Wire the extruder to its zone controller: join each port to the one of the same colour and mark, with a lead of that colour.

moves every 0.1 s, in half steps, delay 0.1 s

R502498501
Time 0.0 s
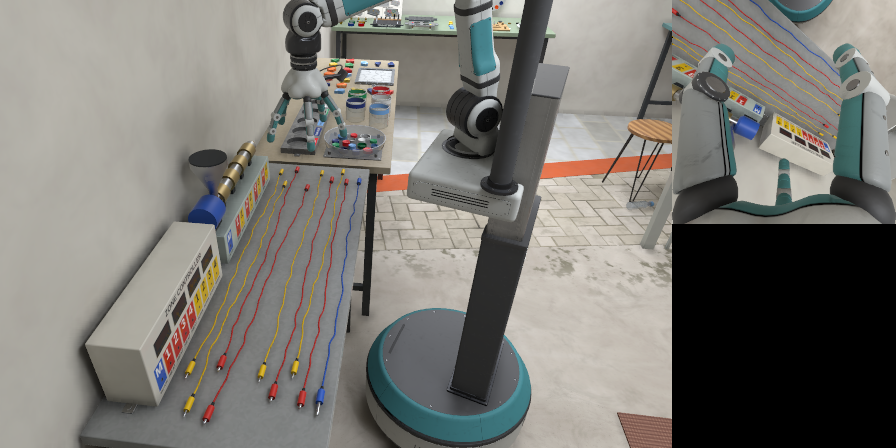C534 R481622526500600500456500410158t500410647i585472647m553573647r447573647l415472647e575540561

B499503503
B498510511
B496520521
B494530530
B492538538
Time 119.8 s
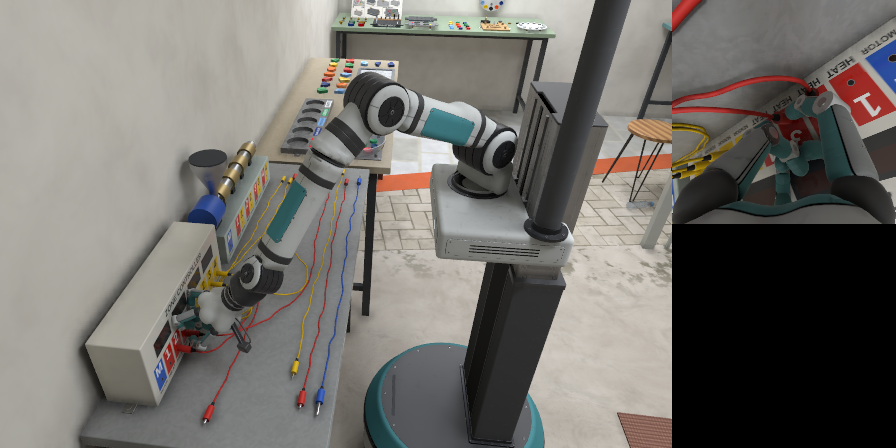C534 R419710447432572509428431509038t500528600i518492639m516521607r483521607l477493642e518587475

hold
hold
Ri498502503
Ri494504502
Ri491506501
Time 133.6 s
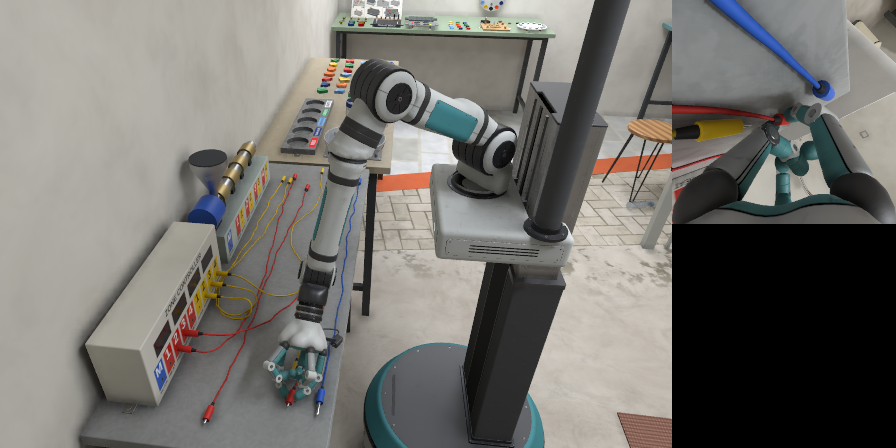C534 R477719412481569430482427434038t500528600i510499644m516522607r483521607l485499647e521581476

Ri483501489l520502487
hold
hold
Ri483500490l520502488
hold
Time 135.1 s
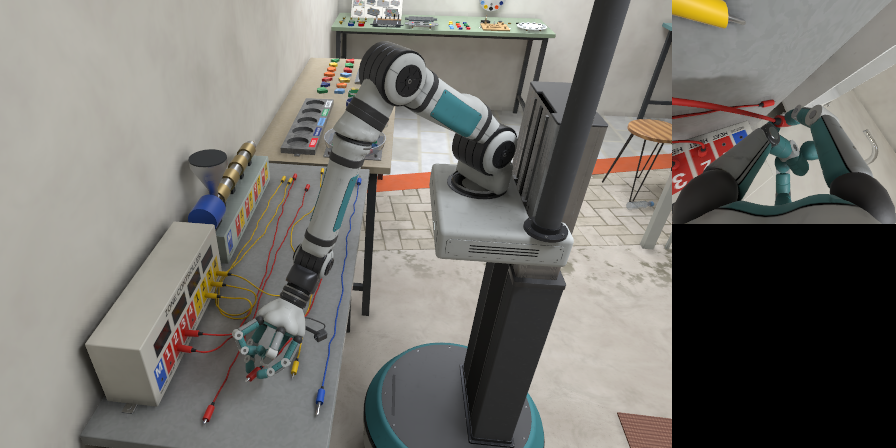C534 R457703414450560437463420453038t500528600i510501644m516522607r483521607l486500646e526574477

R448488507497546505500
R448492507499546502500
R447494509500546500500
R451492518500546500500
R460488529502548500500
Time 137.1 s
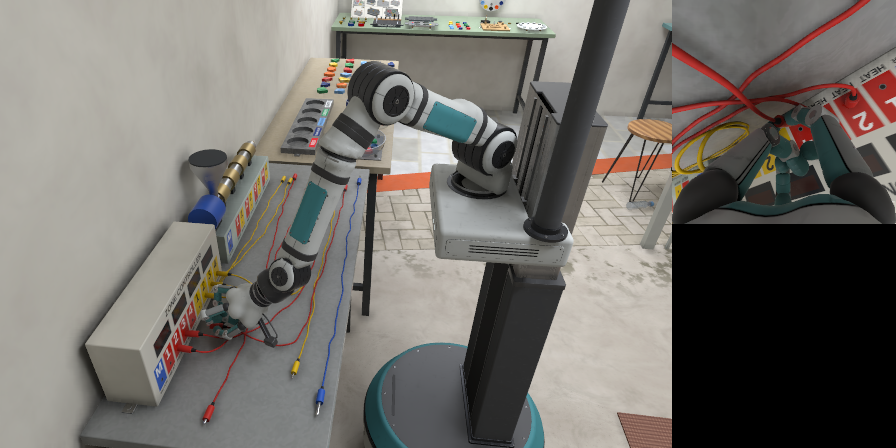C534 R431714455430571509429430509038t500528600i510501644m516522607r483521607l486500646e520582476

hold
hold
hold
hold
hold
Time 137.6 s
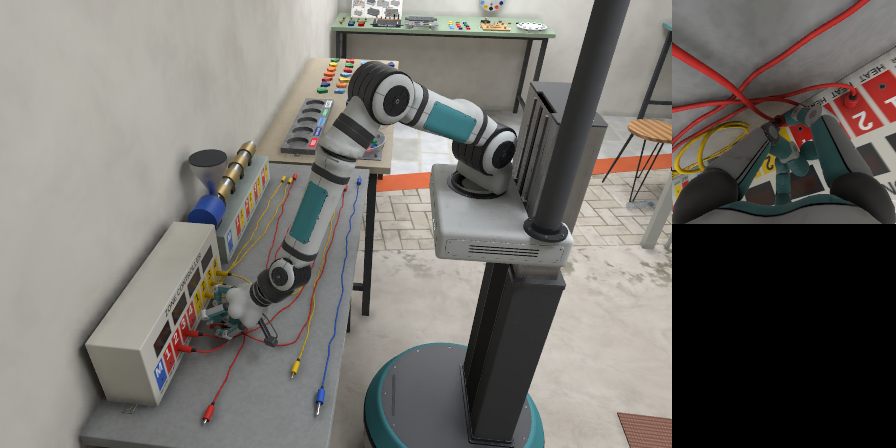C534 R431714455430571509429430509038t500528600i510501644m516522607r483521607l486500646e520582476

R497494503
R492490502
R484486504
R477482506
R475486506
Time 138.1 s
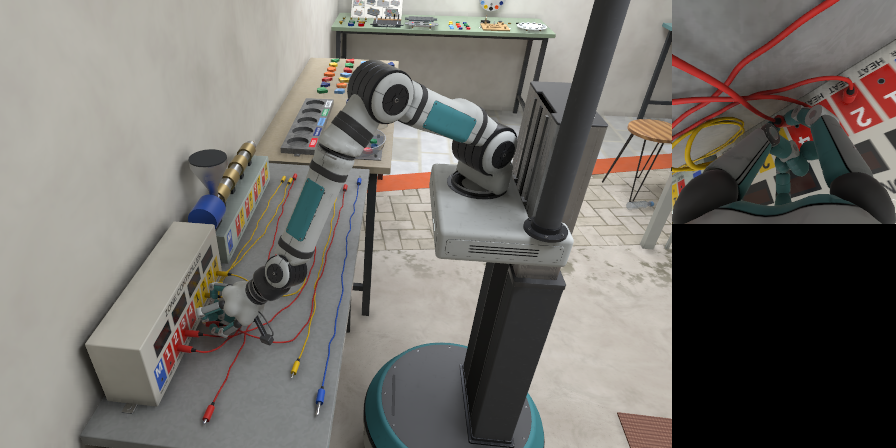C534 R429712455430571509429430509038t500528600i510501644m516522607r483521607l486500646e520582477

R479492505
R483496504
R488496503
R493496504
R493496504
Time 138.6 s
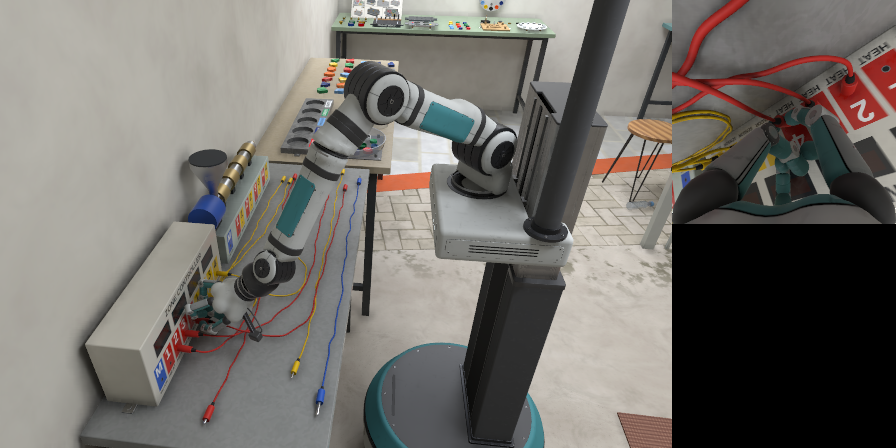C534 R423711456430571509429430509038t500528600i510500644m516522607r483521607l486499646e519583478

R493496504498500500500
hold
R494498501
R496498501
hold
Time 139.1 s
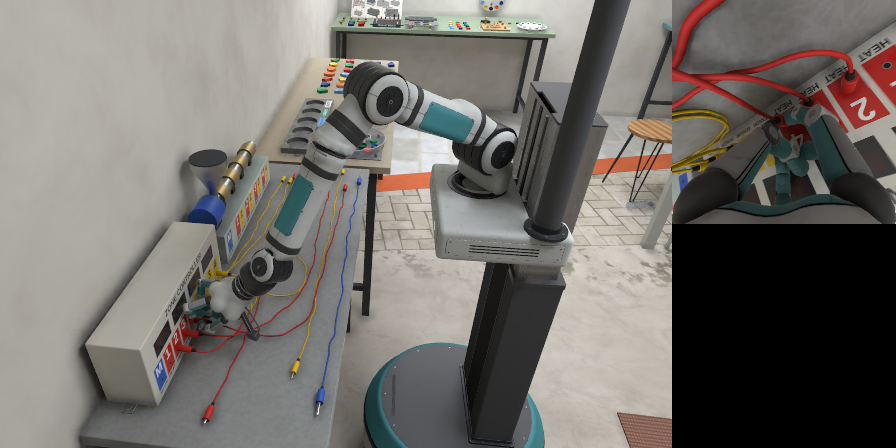C534 R422711456431571509429430509038t500528600i510500644m516522607r483521607l486498646e518583479

hold
R495496503
R490496502
R486496503
R486496503
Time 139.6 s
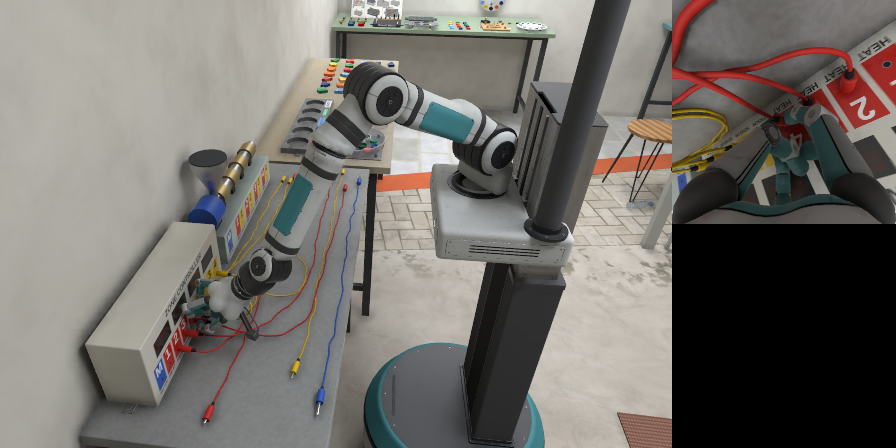C534 R421711456431572509429430509038t500528600i510498644m516522607r483521607l486496647e518584479

hold
R493498504
hold
hold
R499498502
R502498501
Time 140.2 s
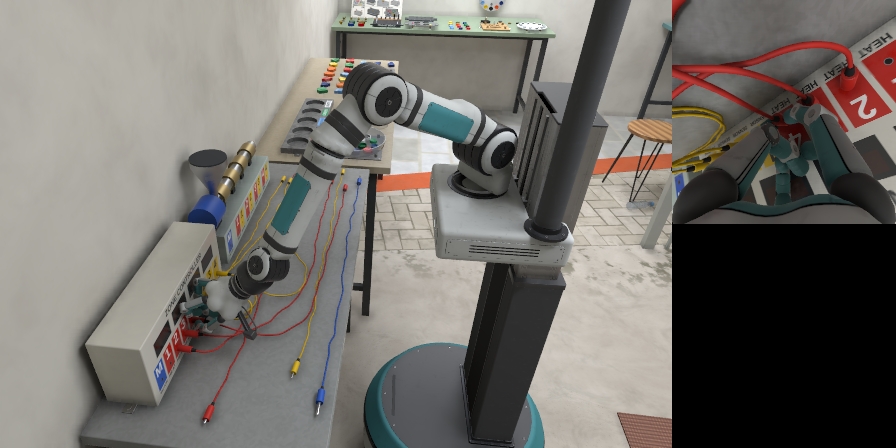C534 R420711456431572509429430509038t500528600i510498644m516522607r483521607l485496647e518584479

R504498501
R506498501
hold
hold
hold
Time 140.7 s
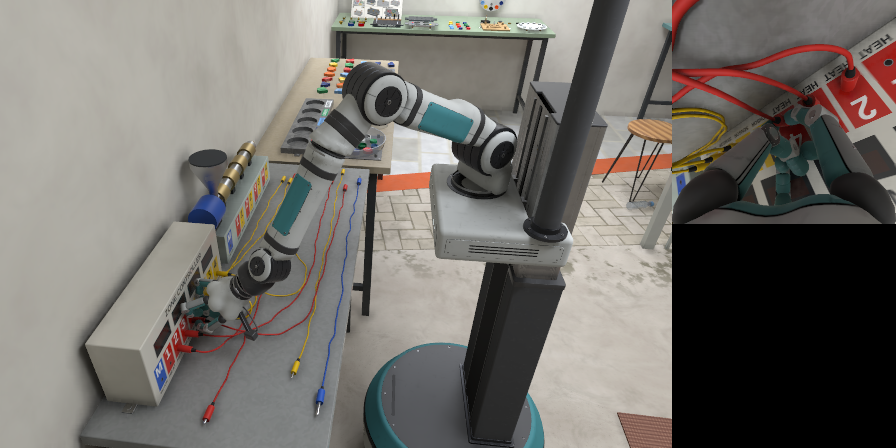C534 R421711456430571509429430509038t500528600i510500644m516522607r483521607l485498646e518584479

hold
R504496501
R506496501
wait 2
Ri501498498l500499498
Ri510497500l492497500
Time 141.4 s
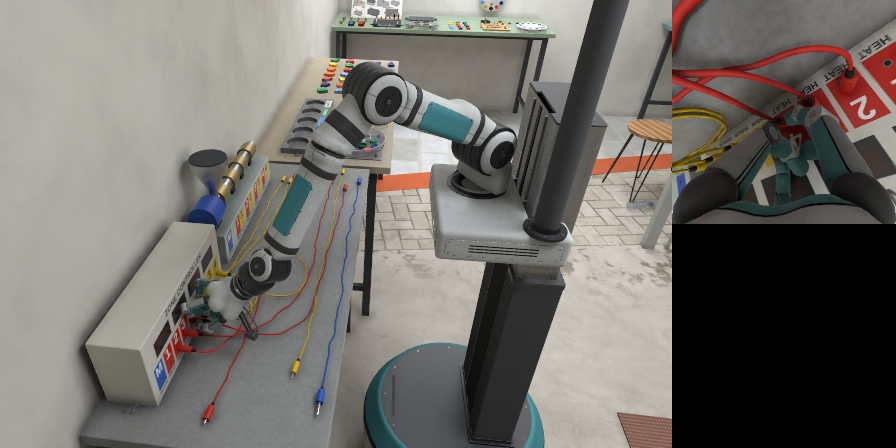C534 R421711456430571509429430509038t500528600i510501644m516522607r483521607l485499646e518583479

Rl490497500
Ri510497500l490496500
Ri510497499l498499501
Ri510497499l503501500
Ri510496499l506502500
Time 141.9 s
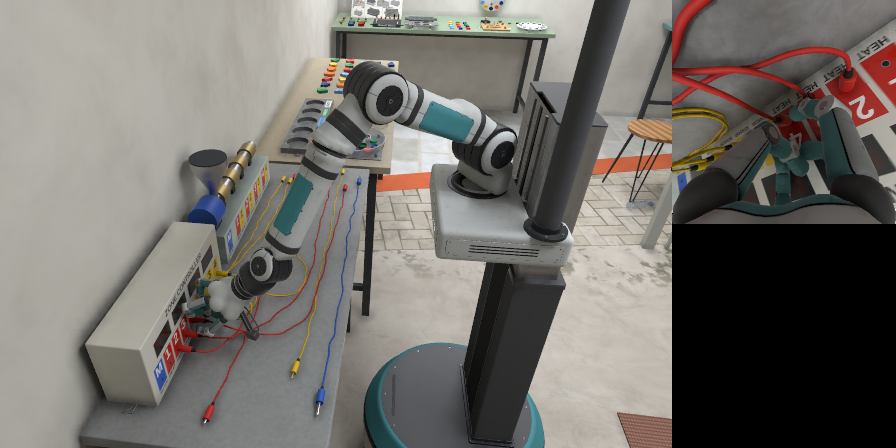C534 R422711456430571509429430509038t500528600i521497641m516522607r483521607l477496647e518583479

Ri511496502
Ri509496505
Ri501499504
Ri494502502
Ri491504501
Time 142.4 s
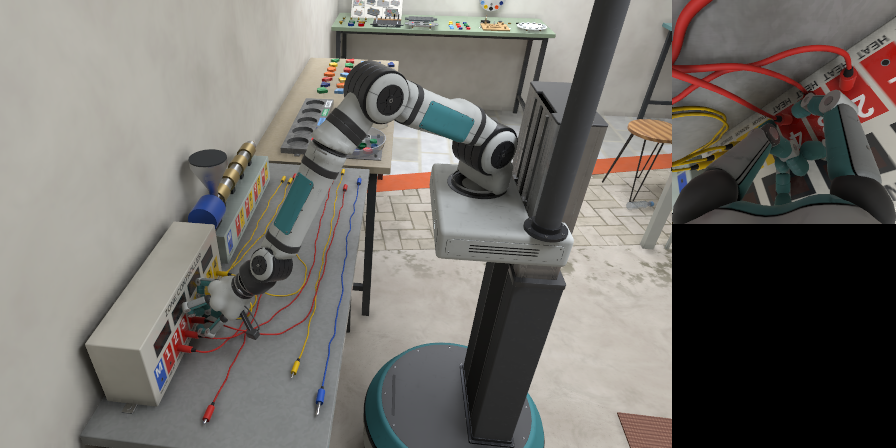C534 R422710456430571508429430509038t500528600i523496642m516522607r483521607l481497646e518583479

R502498501i491504500
R513490501i493504501
R524478498500496500500i500500502l500499500
R546466493500488500500i504496503l500498501
R565462488500478498500i505495502
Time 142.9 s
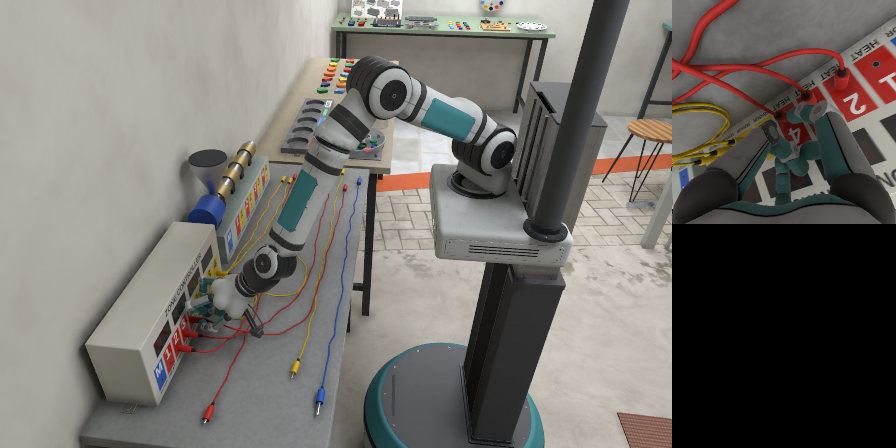C534 R427707455430571506429430506038t500528600i516499644m516522607r483521607l481496646e522578479

R565468486501468498500i504496502l499498500
R556480486501462498500i502497501
R548492486499462496500
R542496486499462496500i500499501l500499500
R538496487501462496500
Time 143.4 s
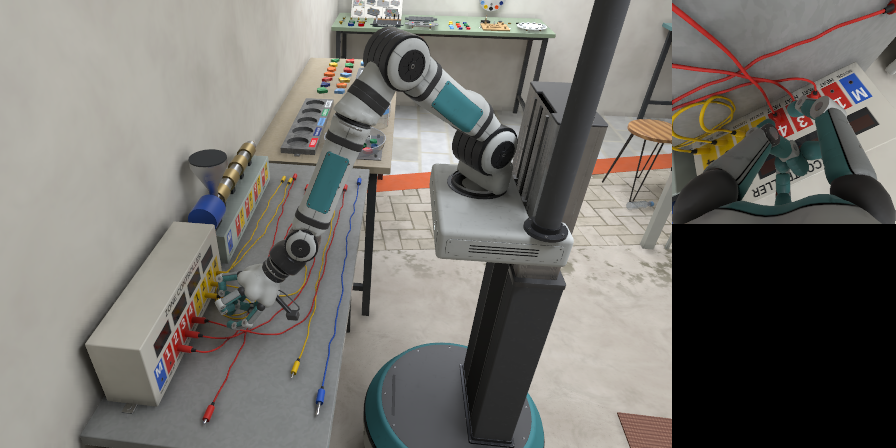C534 R442702450434573483429432482038t500528600i519494646m516522607r483521607l481494646e528568484

R540496488501462496500
R540496486500462498500
R540498486501462498500
R542498486501460498500
R541496484501458498500
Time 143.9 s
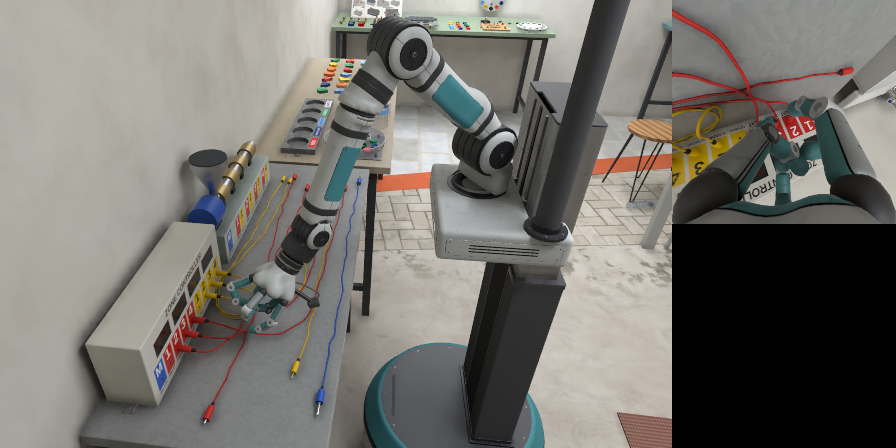C534 R453702445446575462438434457038t500528600i519494647m516522607r483521607l481494646e529564489

R546498485501458498500
R545498483501456498500
R545498483501456498500
R546498485503456497500
R546500485503456497500
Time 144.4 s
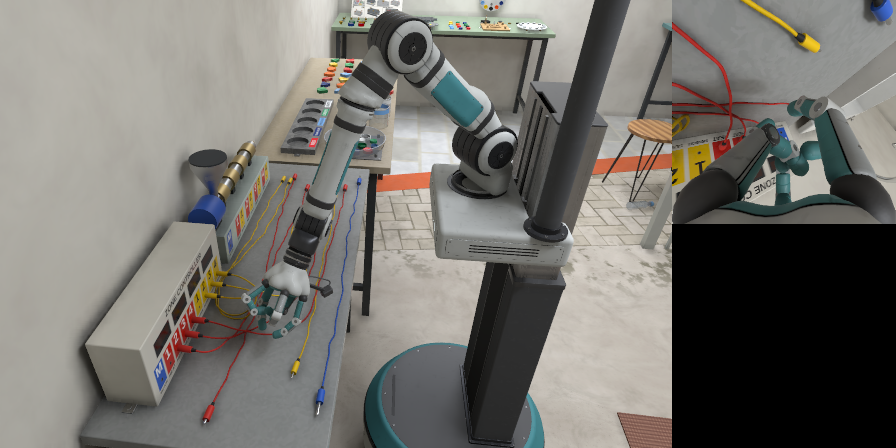C534 R465702440467578446459437434038t500528600i519494647m516522607r483521607l481494646e530563492

R543498483501458498500
R541498484502460500500
R536498487502464500500
R530500488502470500500
R525500492502476500500
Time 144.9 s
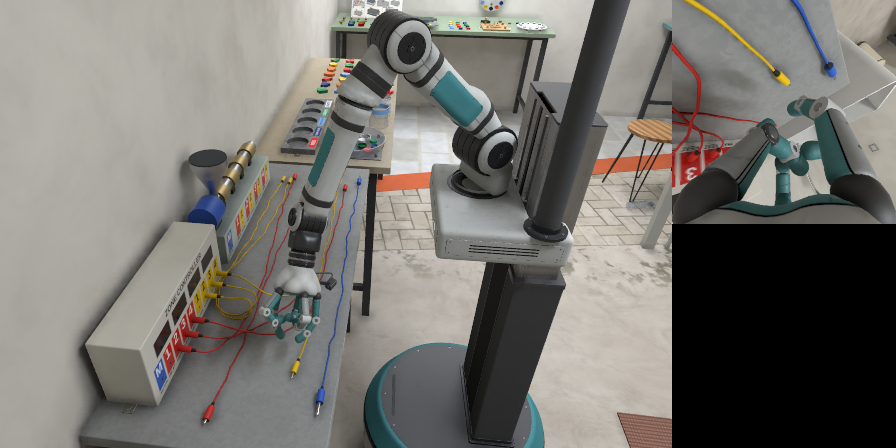C534 R476702436488579440484439422038t500528600i519494647m516522607r483521607l481494646e529563492

R521498493502482500500
R514498497500488500500
R508498498500492500500
R504498501
hold
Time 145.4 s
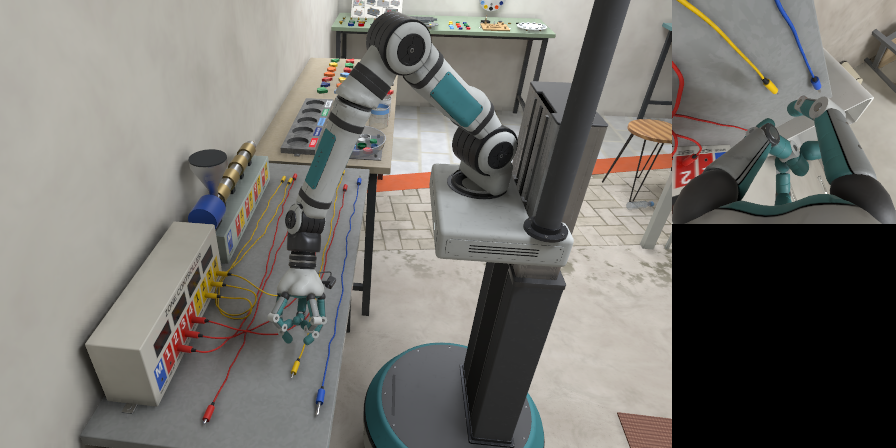C534 R479702434494580440493440421038t500528600i519494647m516522607r483521607l481494646e529564491

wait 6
R500498502
hold
hold
R502500501
R502506500498502500500
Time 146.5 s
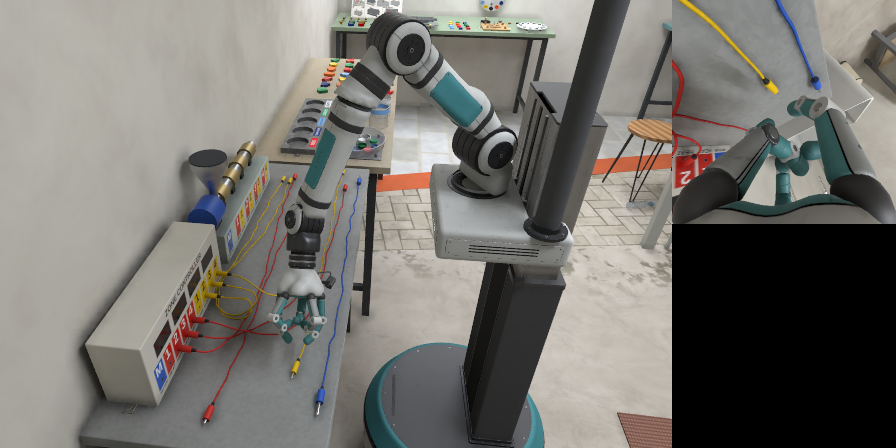C534 R479702434494580440492440421038t500528600i519494647m516522607r483521607l481494646e529564491

R501514496494506499500
R501530494488510501500
R498542492484512504500
R498548492484514504500
R496548493486514503500
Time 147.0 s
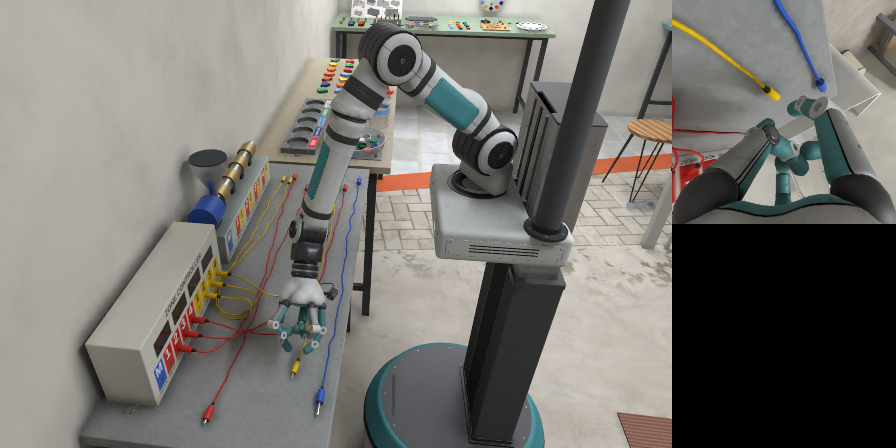C534 R478710432489574434487433427038t500528600i519494647m516522607r483521607l481494646e522572489

R499538496490508502500
R501526498494504501500
R502514500
R502506501
R502502501i501498500l499498501
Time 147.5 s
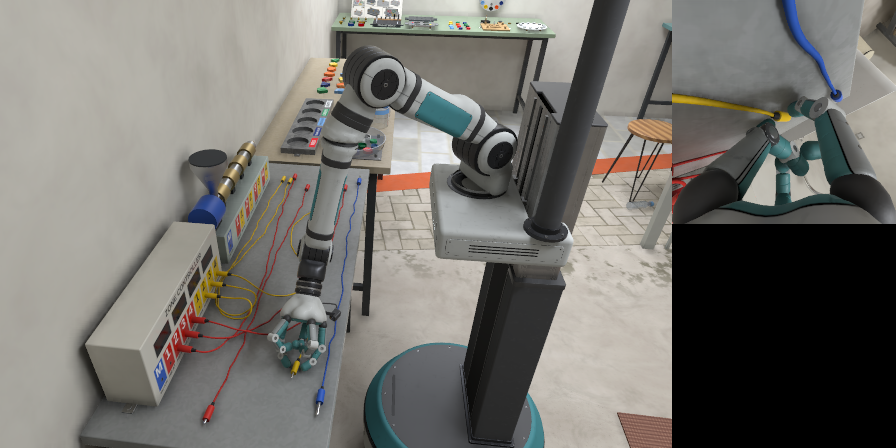C534 R477718431484569430484428433038t500528600i519495646m516522607r483521607l481495646e517578487

Ri501496501l499497502
Ri501494501l498495502
Ri501492501l498493503
Ri489498500l511499499
Ri485502495l517503492
R502504501l515503492
Ri495498498l508501496
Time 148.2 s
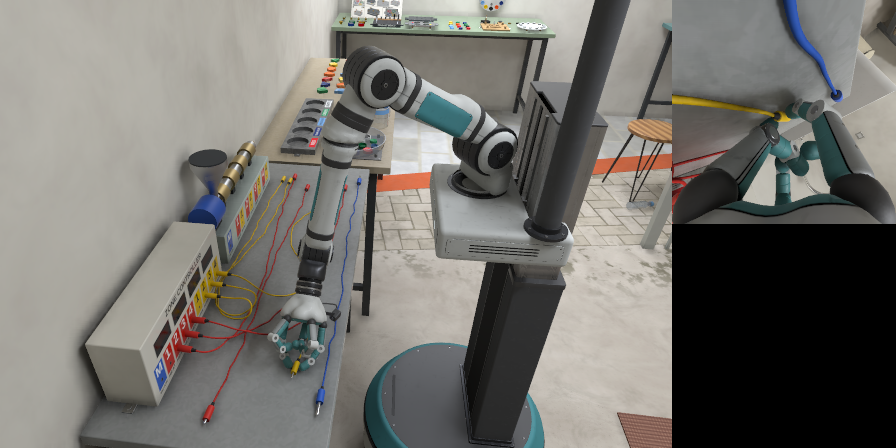C534 R477719431484569430484428433038t500528600i513497646m516522607r483521607l489496645e517579487

Ri496496499l507499497
Ri496495499
hold
hold
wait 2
Ri481505488l519507486
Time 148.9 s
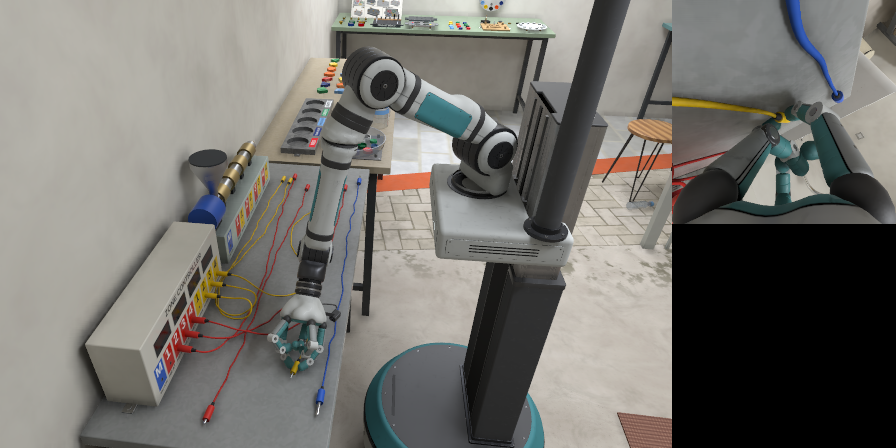C534 R477719431484569430484428433038t500528600i513497646m516522607r483521607l489496645e517579487

Ri480505487
Rl518506487
Ri481503488l516500489
Rl515497491
Ri481504487l515496492
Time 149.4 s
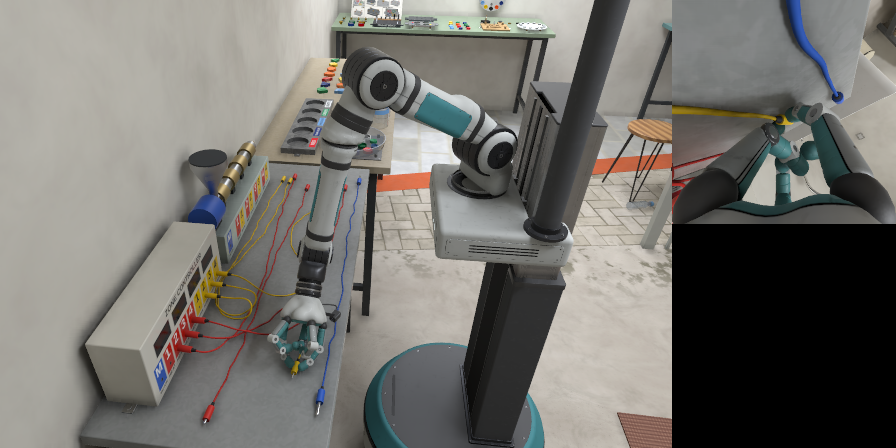C534 R477719431484570430484428432038t500528600i513498645m516522607r483521607l491502643e517579487

Rl514496492
hold
hold
R494486501500502500500
R483472504500504500500
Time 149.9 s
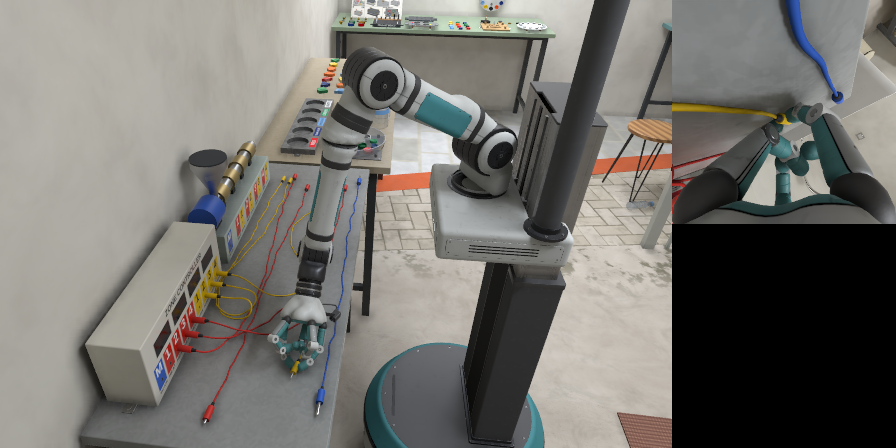C534 R477718431483570430483428432038t500528600i512499645m516522607r483521607l490499643e518578487

R465452509500510500500
R453438512500520500500
R453444512500532500500
R460458512500540500500
R464470511502542500500
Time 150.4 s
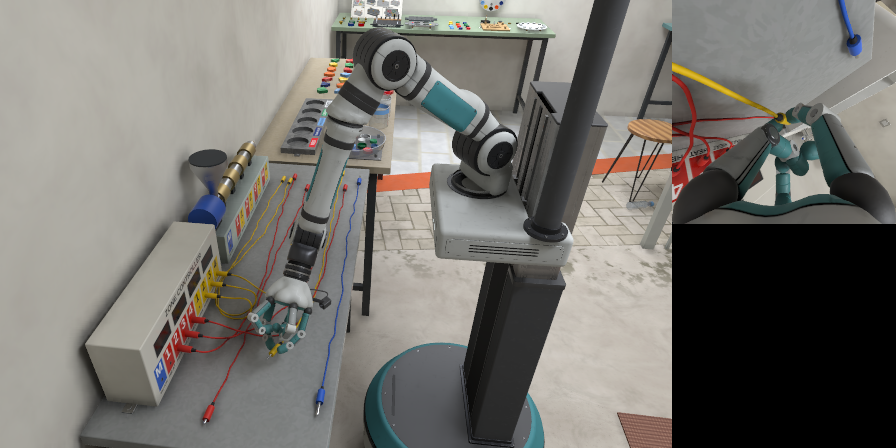C534 R465705434468570436468428438038t500528600i512500645m516522607r483521607l490498644e524569490

R463478509502544500500
R461486510502544500500
R460490512502544500500
R456492513500544500500
R454492515500544502500
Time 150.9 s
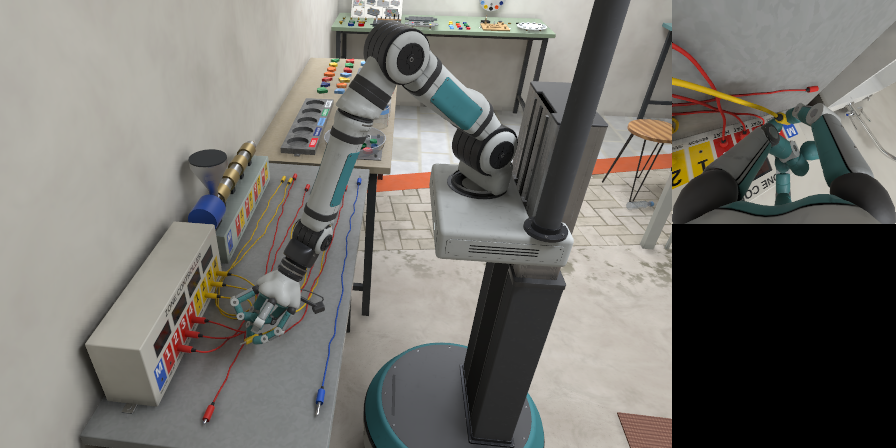C534 R452702437446571455445430455038t500528600i512500645m516522607r483521607l490498644e528567486

R460492520502542500500
R465492525502540500500
R473488533502540500500
R479486540500542500500
R485482549500542500500
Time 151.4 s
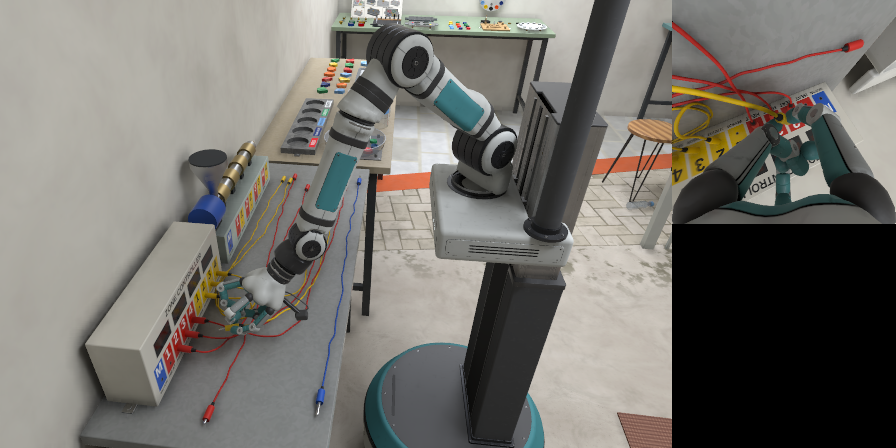C534 R442700445434572479431430479038t500528600i512500645m516522607r483521607l490498644e529567483

R490482560502544500500
R494494567501544498500
R493514572500542498500
R489536563500534500500
R484556545500522500500
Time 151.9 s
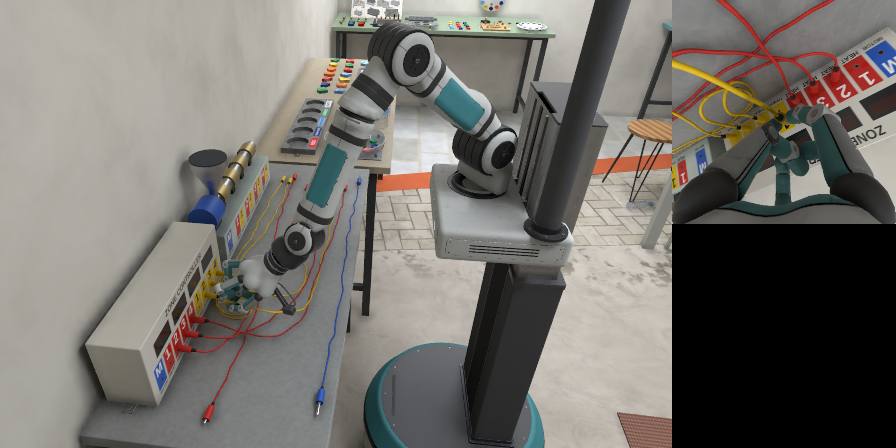C534 R439702462432573505427432506038t500528600i512500644m516522607r483521607l490497644e528568484

R480558528500512500500
R479548515500506500500
R483532508
R489518505
R495508503
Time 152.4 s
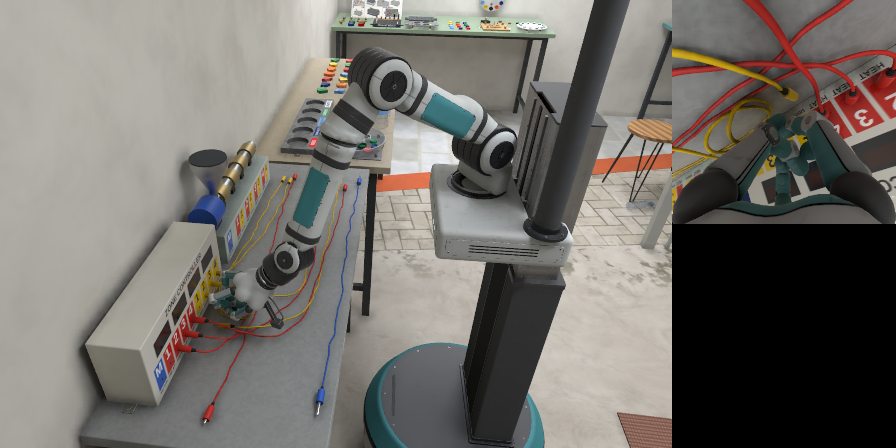C534 R434714466432573509428432510038t500528600i495506632m516522607r483521607l500493639e520578482

hold
hold
Ri504494507l496506504
Ri516491512l482501508
hold
Ri514492508l485501504
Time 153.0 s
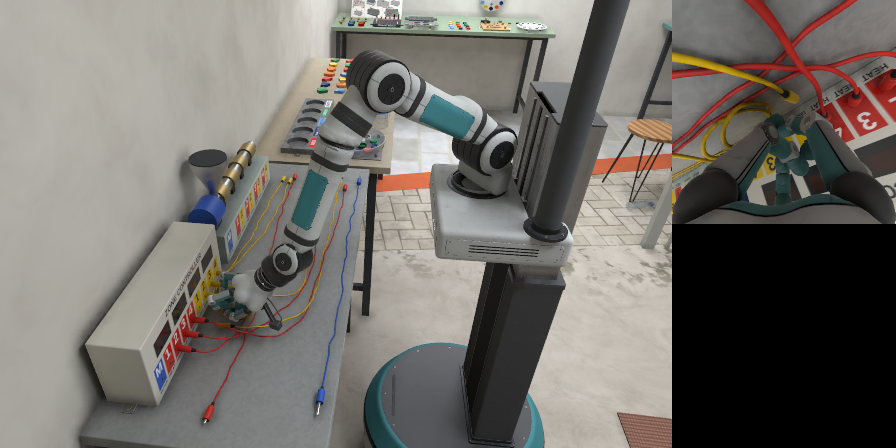C534 R433714466432573509428432510038t500528600i504500641m516522607r483521607l488494645e519579482

Ri515494506
Ri511496504
hold
hold
hold
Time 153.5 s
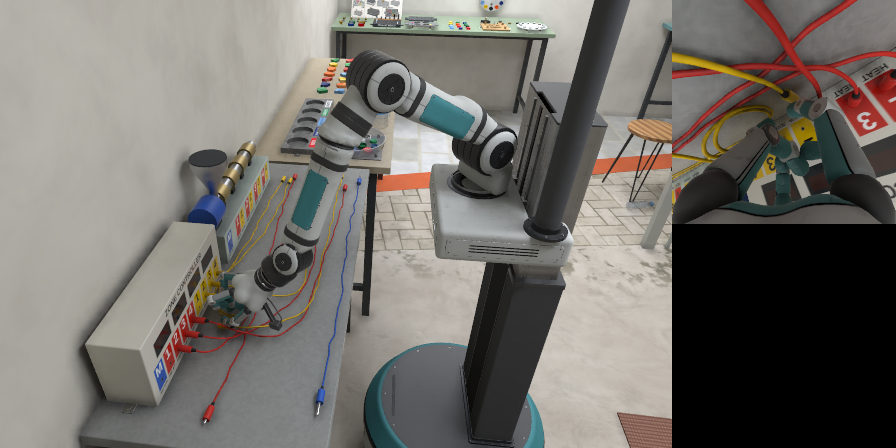C534 R433714466432573509428432510038t500528600i518494646m516522607r483521607l481494647e519579482

R513488501
R524478498
R535462491500500498500
R537452485501500494500
R515456476500498490500
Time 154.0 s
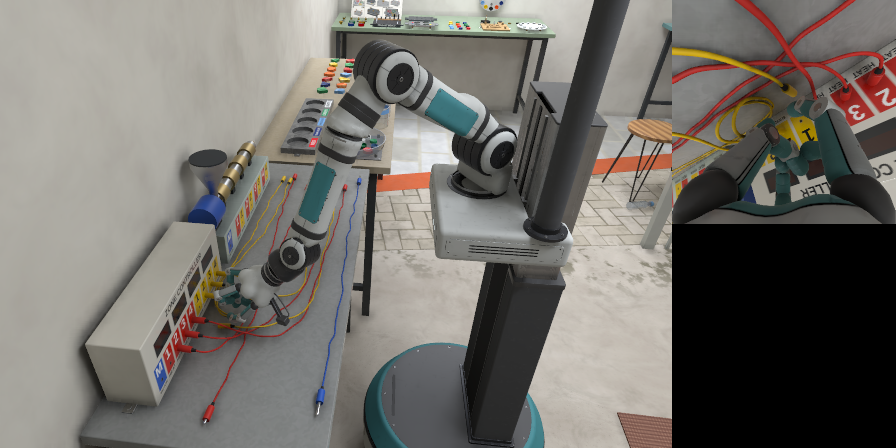C534 R440707464434574509426433510038t500528600i519494646m516522607r483521607l481494647e525571482

R489470472499496486500
R482482478499498488500
R488488486499498494500
R497492495
R500494500500500498500
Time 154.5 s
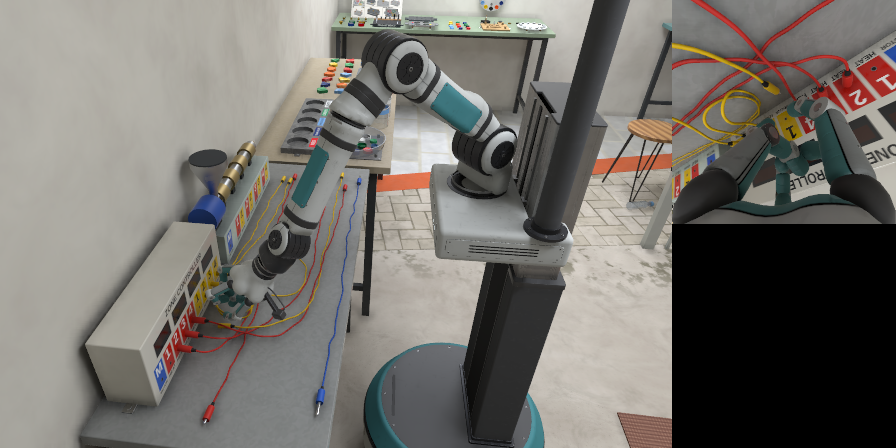C534 R437703459440579507421439509038t500528600i519494646m516522607r483521607l481494647e527569483

hold
hold
hold
R501510504501500506500
R498522507500502510500
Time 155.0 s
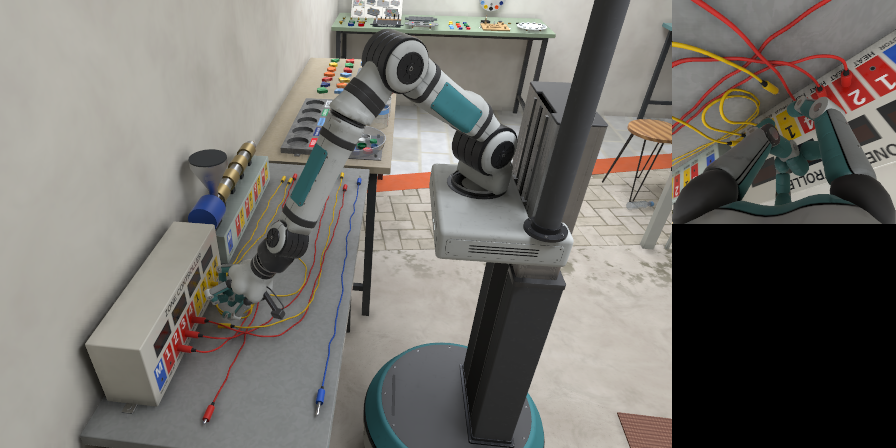C534 R437703459439579507421439509038t500528600i519494646m516522607r483521607l481494647e526570482

R494540510502502516500
R490552511503502522500
R494552508500502518500
R498540507500502510500
R503522512501506504500
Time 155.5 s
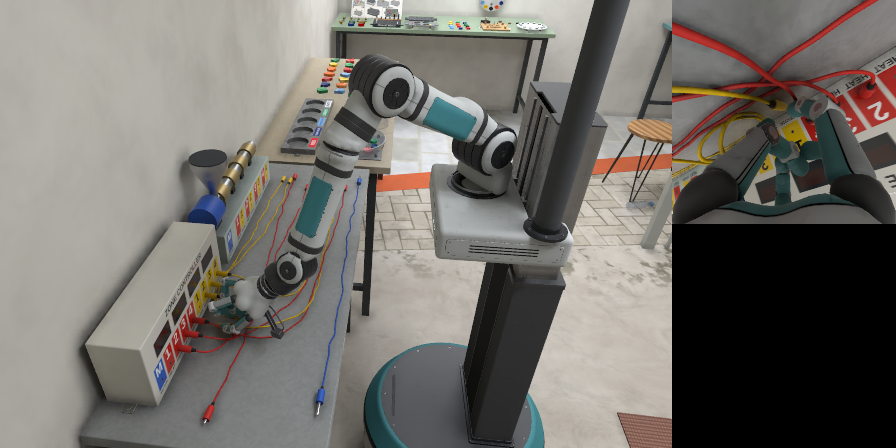C534 R434716461429570510431428509038t500528600i519495646m516522607r483521607l481494647e520581478

R505508513500510502500
R504504507
R502506500
R502506500i501497501
R500504502i501495501
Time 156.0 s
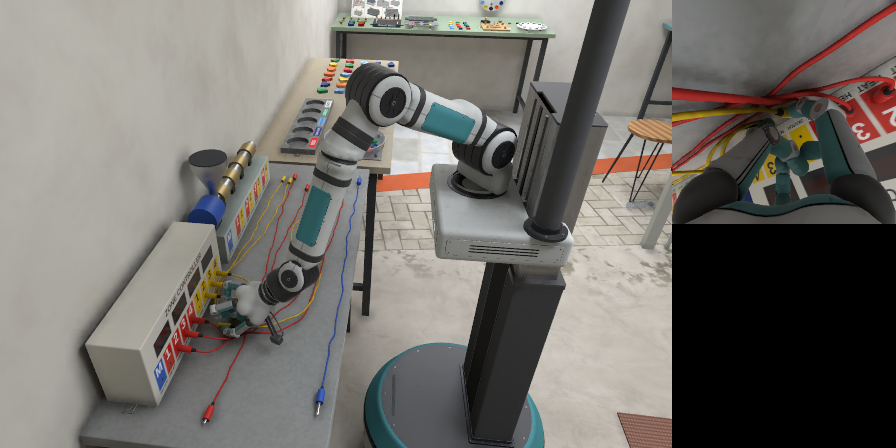C534 R435718462429569513432428512038t500528600i519496646m516522607r483521607l481494647e519583477

R500502502i501497500
hold
hold
R502500501i500499501
Ri492501500l507501500
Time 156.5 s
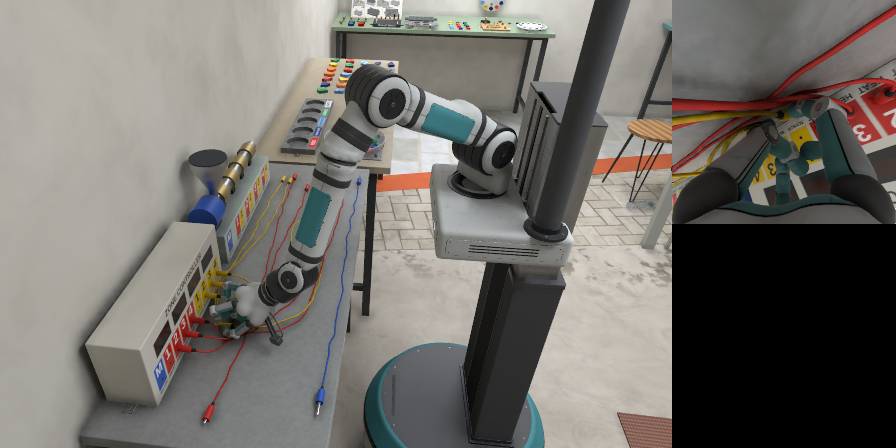C534 R434718462429569513432428512038t500528600i519495646m516522607r483521607l481495646e519584477

hold
R502500501i494501500l507501500
Rl507500499
Ri498499501l508500499
Ri496498500l509499499
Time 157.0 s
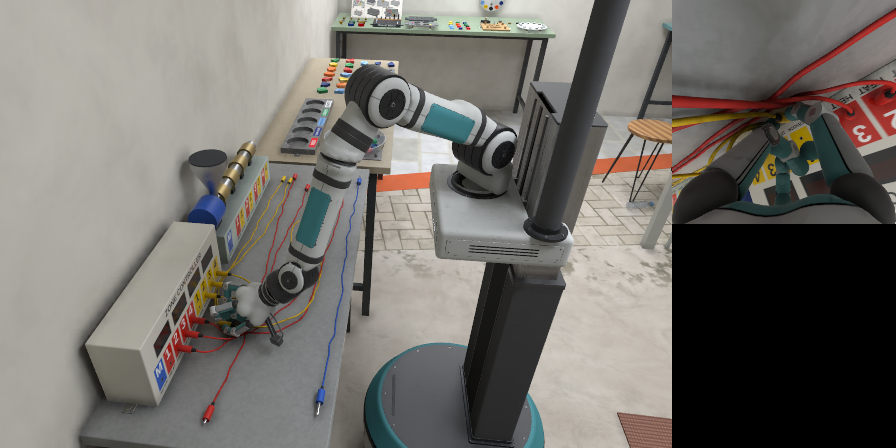C534 R435719462429569513432428512038t500528600i514497647m516522607r483521607l488497647e519584477

Ri494498499l509498498
Ri492497498l508497497
Ri490497496l505496496
Ri489496495l500494498
Ri488496493l496493499
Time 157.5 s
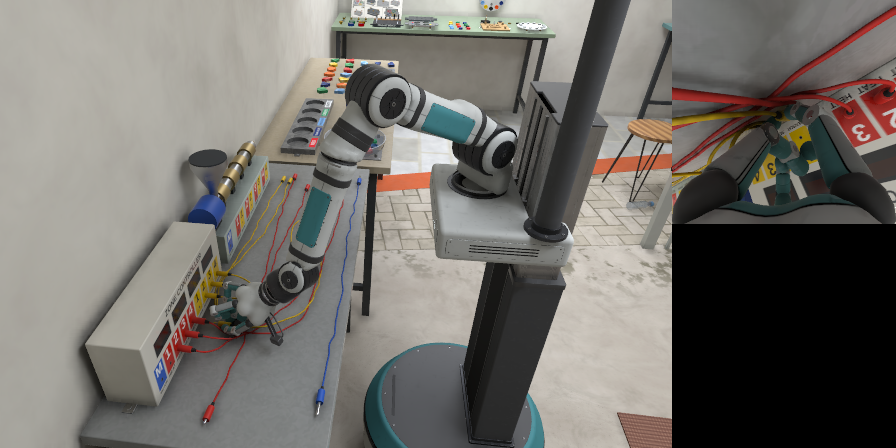C534 R434718462429569513432428512038t500528600i512496648m516522607r483521607l488496648e519584477

Ri490496494l497494499
hold
hold
Ri493506496l507503500
Ri484509487l517506491
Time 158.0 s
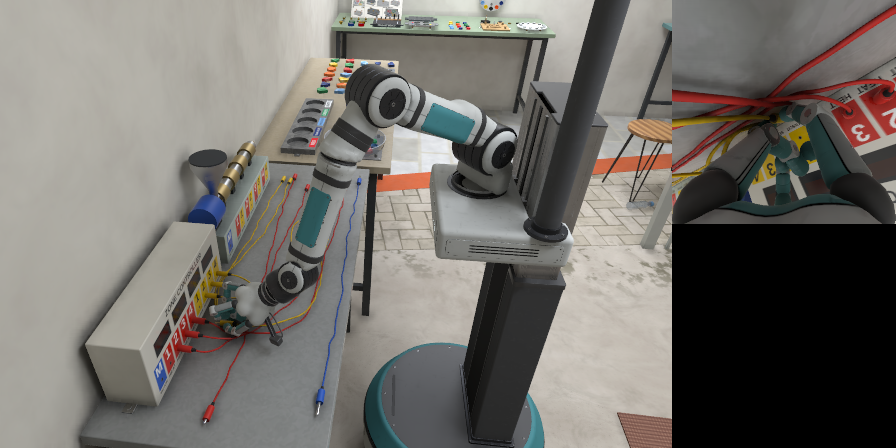C534 R434718462429569513432428512038t500528600i508494645m516522607r483521607l484495647e519584477

hold
Ri484503489l516502490
Ri487498492l515501491
Ri488497494l516501491
Ri489497494l516502491
